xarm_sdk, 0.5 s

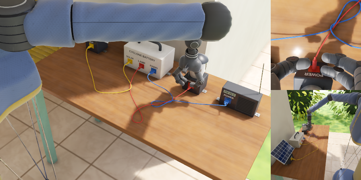R 814 -434 82, 6 1 -100, -10 99 0, 22, tips 0 -23 159, 15 22 160, -15 22 160. Base. Camera -352 -986 1068, 62 47 -63, 61 -79 2
arm.set_servo_cartesian([814.1, -434.4, 81.6, 179.8, 3.6, -174.3])
arm.set_gripper_position(124)
arm.move_thumb(0.0, -23.0, 159.0)
arm.move_index(15.2, 21.6, 159.9)
arm.move_middle(-15.2, 21.7, 159.9)
base.move(0.0, 0.0, 0.0)

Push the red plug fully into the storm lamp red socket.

arm.set_servo_cartesian([824.8, -435.0, 73.6, 180.1, 4.0, -173.7])
arm.set_gripper_position(122)
arm.move_thumb(0.0, -22.8, 159.0)
arm.move_index(15.2, 21.2, 160.1)
arm.move_middle(-15.2, 22.3, 160.0)
